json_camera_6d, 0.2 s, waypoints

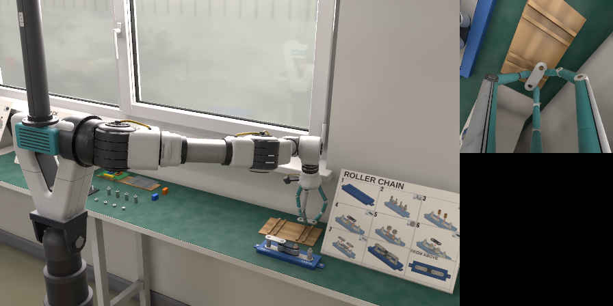R 287 246 1728, 3 91 41, 46 -38 80, 36, tips 0 -21 200, 23 13 200, -23 13 199. Base. Camera 893, 1 -94 -35
{"arm": {"position": [0.287, 0.246, 1.728], "rotation": [-0.887, -0.163, 0.432, 0.460, -0.379, 0.803], "gripper": 0.036, "thumb": [0.000, -0.021, 0.200], "index": [0.023, 0.013, 0.200], "middle": [-0.023, 0.013, 0.199]}, "base": [0.000, 0.000, 0.000]}

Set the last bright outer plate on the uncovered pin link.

{"arm": {"position": [0.253, 0.254, 1.622], "rotation": [-0.887, -0.167, 0.430, 0.460, -0.377, 0.804], "gripper": 0.021, "thumb": [0.000, -0.013, 0.197], "index": [0.021, 0.008, 0.199], "middle": [-0.022, 0.009, 0.198]}, "base": [0.001, 0.000, 0.000]}
